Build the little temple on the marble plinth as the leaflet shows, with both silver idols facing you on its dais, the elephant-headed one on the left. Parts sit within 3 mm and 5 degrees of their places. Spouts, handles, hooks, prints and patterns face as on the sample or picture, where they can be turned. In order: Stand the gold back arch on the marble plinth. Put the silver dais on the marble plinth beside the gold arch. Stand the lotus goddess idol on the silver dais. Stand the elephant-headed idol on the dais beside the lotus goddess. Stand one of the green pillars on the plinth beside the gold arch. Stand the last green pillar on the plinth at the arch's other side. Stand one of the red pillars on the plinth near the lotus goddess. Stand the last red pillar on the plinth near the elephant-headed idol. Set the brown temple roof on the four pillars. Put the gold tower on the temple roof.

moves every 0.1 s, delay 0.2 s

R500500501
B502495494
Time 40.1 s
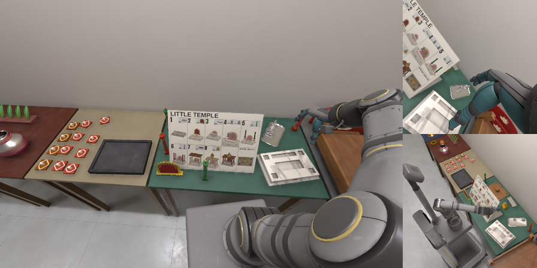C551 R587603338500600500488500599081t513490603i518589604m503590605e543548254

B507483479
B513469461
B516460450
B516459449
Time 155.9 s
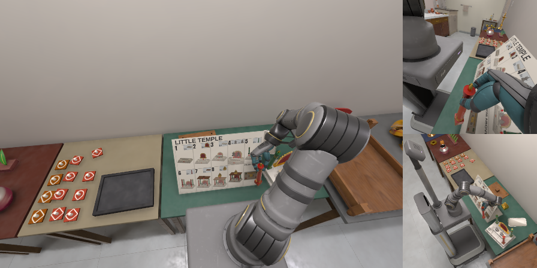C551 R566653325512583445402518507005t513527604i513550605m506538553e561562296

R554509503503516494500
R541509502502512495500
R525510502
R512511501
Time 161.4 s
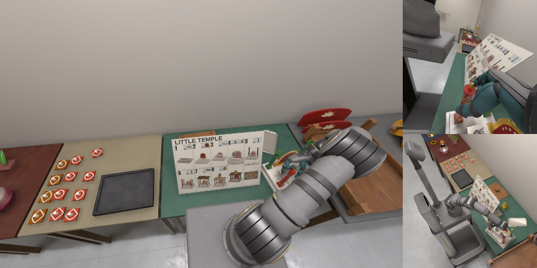C551 R595663324484587454404497528027t513512604i513566606m505537562e582579297

R499469501
R497461503501500500500
R493458507502499500500
R490463510503499500500
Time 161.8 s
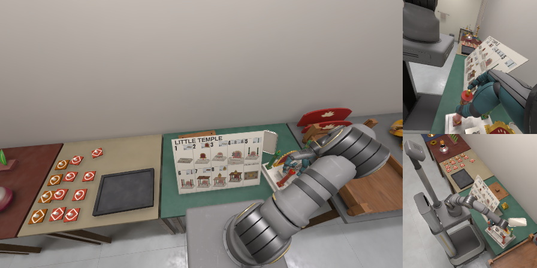C551 R594655324484588454404497528027t513512604i513566606m505537562e580575295

R489472511
R491483509502499500500
R495491506
hold
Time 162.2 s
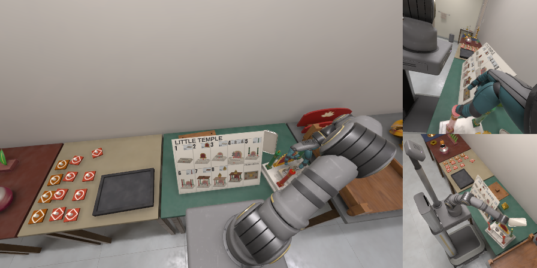C551 R591645327485589457404497527027t513512604i513566606m505537562e576570293

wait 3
Rt500499500i500502500
Rt500495501i501507501m500501510
Rt500487501i503513501m499508527
Rt500481499i504518499m498532539
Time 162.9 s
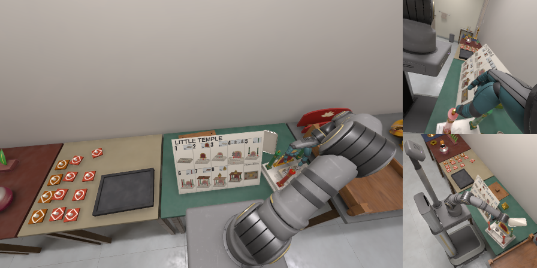C551 R591644328485589457404497526028t513512604i513567606m505537563e575570293

Rt500483498i504515498m499550531
Ri503509498m499544515
Rm500522502
Rm500509499
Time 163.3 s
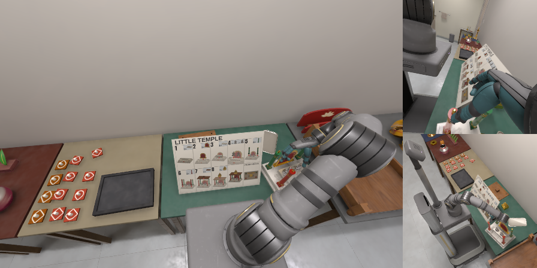C551 R591644328485589457404497526076t513492604i517587605m503574605e575570293

hold
R498498502t500505501i500495501m500494500
R495494505501500500500t500510501i500489501m500487500
R488488512503499500500t500514501i500487500m500487500
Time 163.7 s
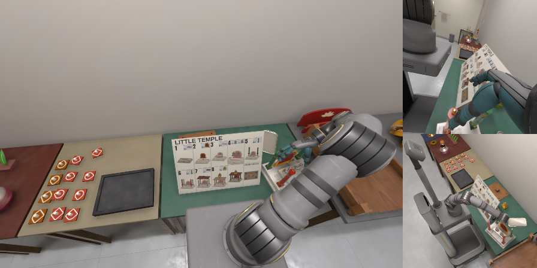C551 R591644328485589457404497526081t513490603i518588605m503589605e575570293

R480482521505498500500t500504501i500499500m500501500
R470477531508496499500t500508500i500497500m500499500
R462473540510496499500t500503500i500497500m500497500
R456473545511495499500t500502499i500497500
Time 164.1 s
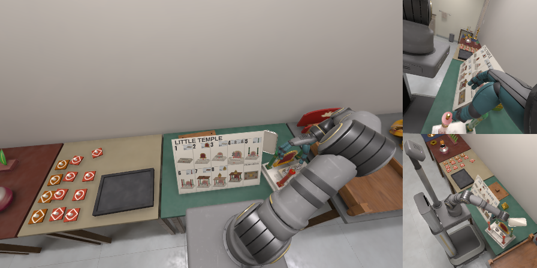C551 R587640332486591460403496525066t513501605i518579606m503579605e572567293

R453474547512495499500m500499500
R451477548513495500500t500504500i500497500m500498500
R450481549513495500500t500501500i500499500m500499500
R449487549513494501500t500503500
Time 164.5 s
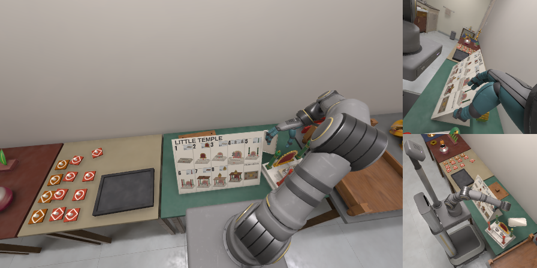C551 R573632346489595471402495519059t513504604i518575606m503575605e566564295

R448494548512494502500t500499500i500500499
R447506545512494502500
R447518541511494503500
R447529536509493503500
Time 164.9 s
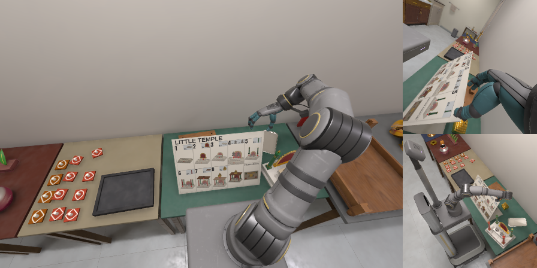C551 R557628362490598483401492511055t513506605i518574605m503574605e562566300

R448537531508493503500i500500501
R449543528507493502500
R449545525507493501500
R450547523507493499500
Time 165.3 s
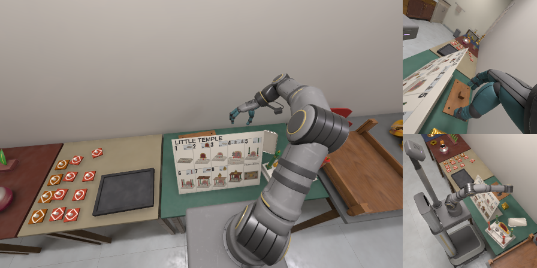C551 R540638374488599492401488503056t513505605i518574605m503574605e560571308

R450548520506493496500
R450550518507493494500
R449550517507493493500
R450551515507493491500
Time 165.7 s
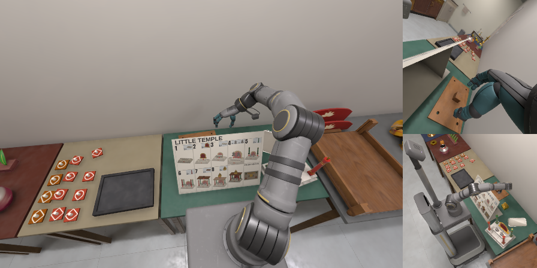C551 R524653381490599498401490494056t513505605i518574606m503574605e556579317

R451552514508494490500
R453551513508494490500
R458548512507494491500
R466540509506495493500
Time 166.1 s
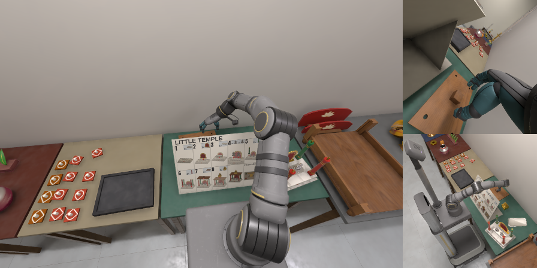C551 R508670387500600505401500486056t513505605i518574606m503574605e546588324

R476531506505497495500
R486520503503498497500
R493510501502499498500
R498504500
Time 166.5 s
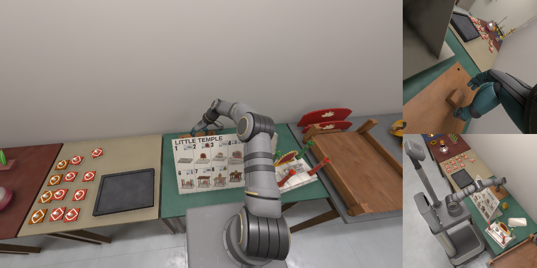C551 R497679391507599511402509481056t513505605i518574606m503574605e538592328

hold
hold
hold
hold
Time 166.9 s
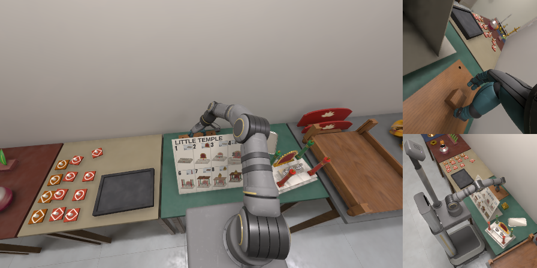C551 R497684390508599512402511481056t513505605i518574606m503574605e538596327

R501499500
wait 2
R501503500t500505500i500496500m500495500
R501508500
R501516500m500495500
R501522500t500504500i500496500m500495500
R501522500t500504500i500496500m500495500
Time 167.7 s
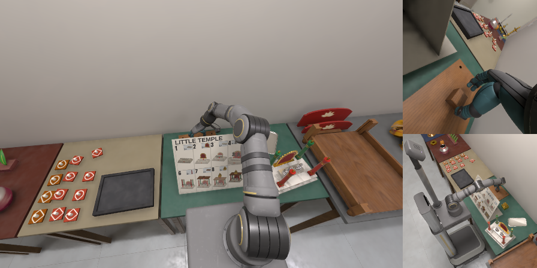C551 R497686390508599512402511480048t513509605i518570606m503569605e538597328

R501518500t500504500i500496500m500495500
R501511500t500504500i500495500m500495500
Rt499504500i500495500m500495500
Rt499504500i500494500m500495500
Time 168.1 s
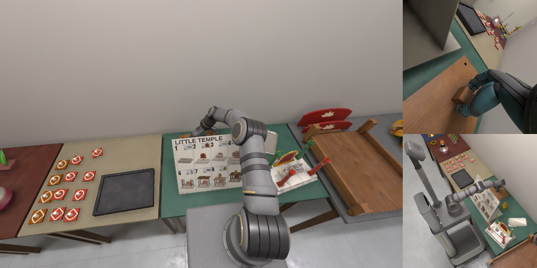C551 R497693390508599512402511480038t513514605i518565606m504563605e538602329

Rt500504500i500494500m500499500
Rt500499500i500494500m500501500
Rt500503499i500497499m500498499
Rt501510498i500494498m500496499
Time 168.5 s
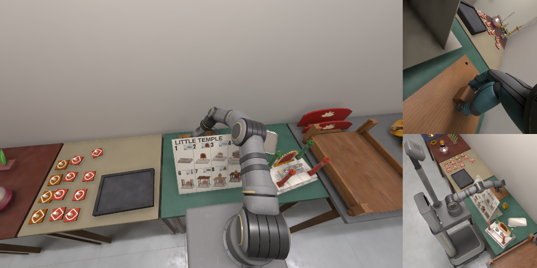C551 R497693390508599512402511481033t513515605i518560606m504561605e538602329

Rt501518496i500491497m500494498
Rt501518496i500490497
R500498500m500495499
R500495500i499490498
R500492500
R500489499
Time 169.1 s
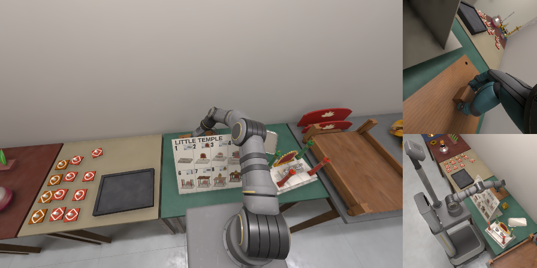C551 R497693390508599512402511481030t513517604i518559605m503559605e538602329

R500488499
R500490499
R500492500
hold
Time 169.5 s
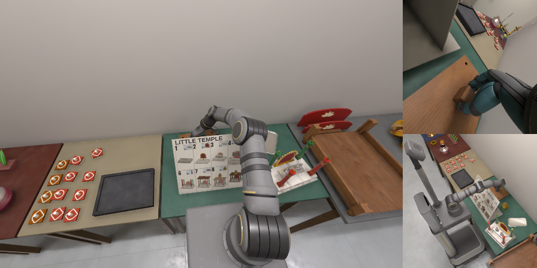C551 R497690390508599512402511481030t513517604i518559606m503560605e538600328

hold
hold
hold
R503494500
R506487500i500488497m500493498
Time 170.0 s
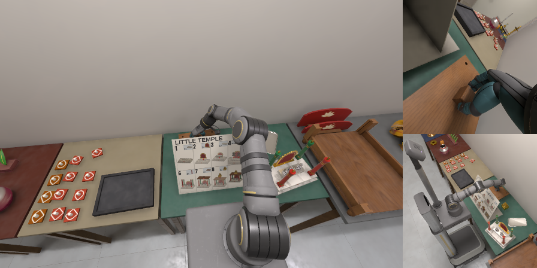C551 R496686391508599512402511481030t513517604i518559606m503560605e537596329

R514475500500500501500
R522464500500500502500
R531453500500501503500
R537446499500501503500
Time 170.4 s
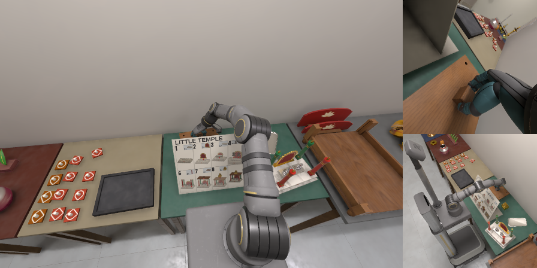C551 R500680391508599512402510481029t513517604i518559606m503559605e540592328

R541442499501501503500
R543441498501500503500
R544441498501500503500
R546442498501500503500
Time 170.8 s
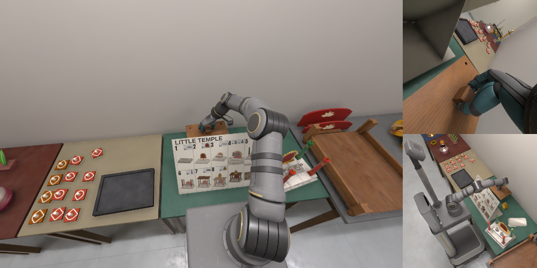C551 R512666390504599513402507482029t513517604i518559606m503559605e548584322

R547443497501500503500
R547444495502500503500
R548445493503500502500
R549446491503501501500
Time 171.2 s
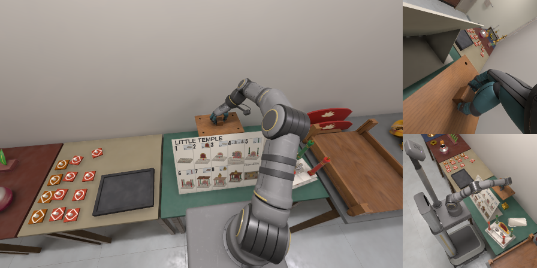C551 R527648389501599515402503482029t513517604i518559606m503559605e554577315

R550448488
R551451484502501500500
R553456479
R554463472501499500500
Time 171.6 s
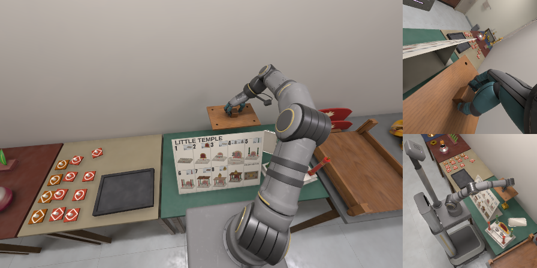C551 R543631386500598518402503483029t513517604i518559606m503559605e559571309

R554472464500498499500
R552480458499498499500
R551487453498498498500
R551492451498498498500
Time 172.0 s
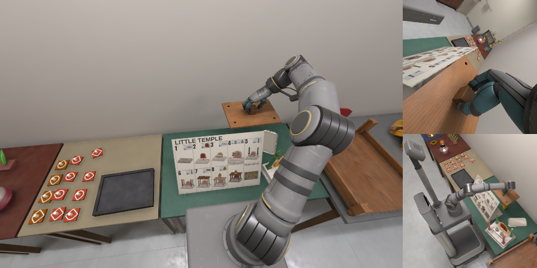C551 R560621376500598519402504481029t513517604i518559606m503559605e563566301

R553496452498497498500
R555500454498497498500
R557505457498496498500
R559509460498495498500
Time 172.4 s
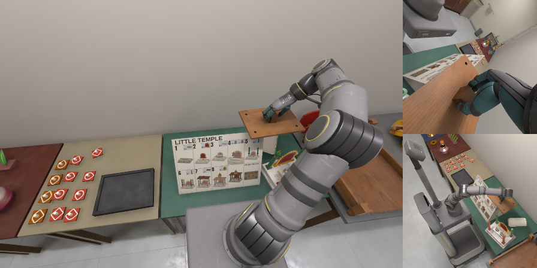C551 R577619361502598517402505479029t513517604i518559606m503559605e565563293

R560514464498495498500
R560519468498495498500
R557528472498495498500
R551537476499495498500
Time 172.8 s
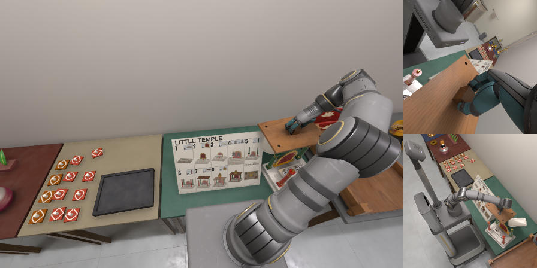C551 R596623349503599516404507474029t513517604i518559606m503559605e572565291

R539544482499495498500
R527546488
R514539494
R507529497
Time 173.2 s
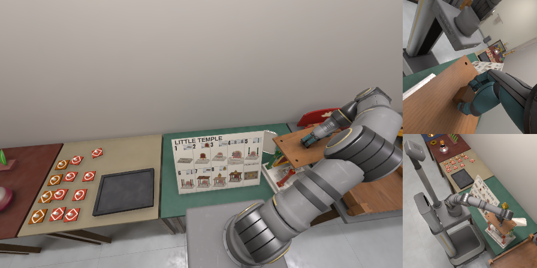C551 R610636342503599515405508468029t513517604i518559606m503559605e579573292

R502516499
R500507500
hold
hold
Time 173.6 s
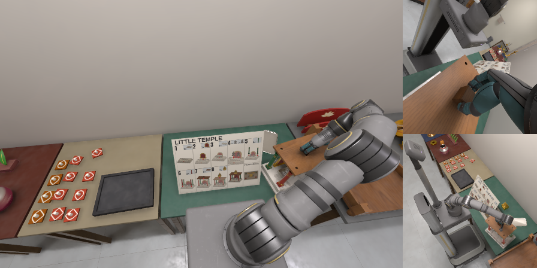C551 R612644341504599515406508468029t513517604i518559606m503559605e581575292

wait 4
R499499500
hold
hold
hold
R499502501
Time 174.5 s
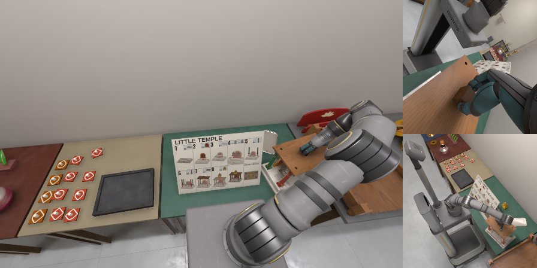C551 R612644341504599515406508468029t513517604i518559606m503559605e581575293

R499505501500500501500
R499507501t501516497i499489497m501493497
R499508500
R499508500
R499508500
